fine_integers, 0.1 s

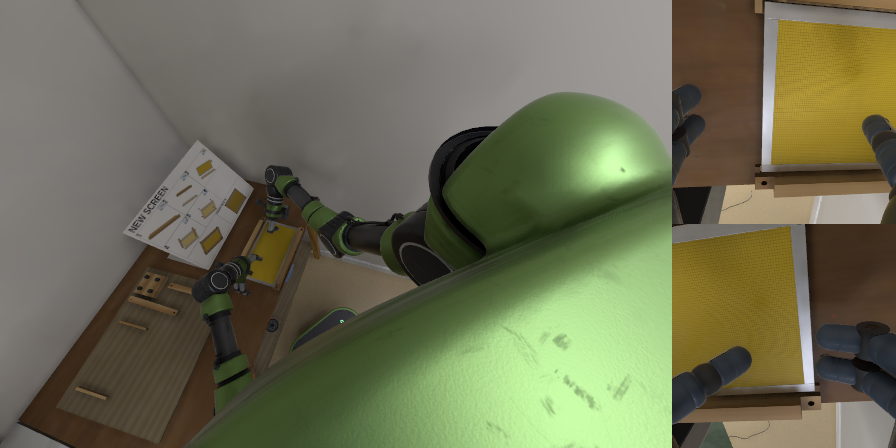R 586 -117 844, 0 7 -100, 57 -82 -6, 40, tips 0 -29 130, 12 28 130, -12 28 131. L 457 78 847, 7 -8 -99, 57 -81 10, 113, tips 0 66 146, 12 -64 147, -12 -64 147. Base. Head -37 62. Camera 87 -39 1688, 37 -28 -88, -60 -80 0
58608,-11722,84368,-29327,-9132,-308,3981,0,-2938,12964,1152,2756,13027,-1152,2750,13069,45704,7753,84664,29037,9207,664,11273,0,6571,14579,1151,-6419,14710,-1151,-6404,14711,0,0,0,-6442,10815

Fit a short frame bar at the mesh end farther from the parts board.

55176,-11978,85829,-29641,-8784,-3566,3996,0,-2932,12971,1151,2716,12996,-1152,2779,13079,47372,9879,85722,28660,9147,2296,9392,0,5507,14577,1151,-5345,14710,-1151,-5377,14711,2,-2,1,-6437,10814
